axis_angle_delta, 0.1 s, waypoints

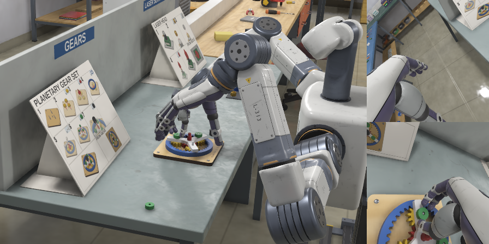R 531 -201 60, 0 0 -100, 83 -56 0, 26, tips 15 26 124, 24 67 125, 6 67 125, -10 40 64, -22 40 56. L 322 458 339, 0 0 -100, -100 0 0, 96, tips 15 12 123, 21 -106 124, 4 -106 125, -13 -107 122, -28 -104 102. Camera 42 1581 828, 24 -90 -37, -96 -27 5

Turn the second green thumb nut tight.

right position: 0.1 -0.1 -0.2; rotation: 0.01 -0.01 1.00 28.4; gripper: 2.5; thumb: -0.1 0.0 0.0; index: 0.0 0.0 0.0; middle: 0.0 0.0 0.0; ring: 0.0 0.0 0.1; little: 0.0 0.0 0.2
left position: 0.0 -0.1 0.1; rotation: 0.92 0.38 0.04 0.1
